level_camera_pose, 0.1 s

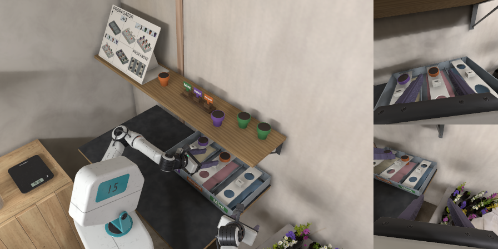R 224 1095 657, 38 71 60, 85 1 -53, 77. L 102 1115 1021, 74 43 51, 57 0 -82, 82. Base. Camera 2153, 0 66 75, 100 1 0
R556774414538571560585501447077 L526779505574543551557500418082 B500500500

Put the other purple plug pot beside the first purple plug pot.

L519769501574543551557500418082
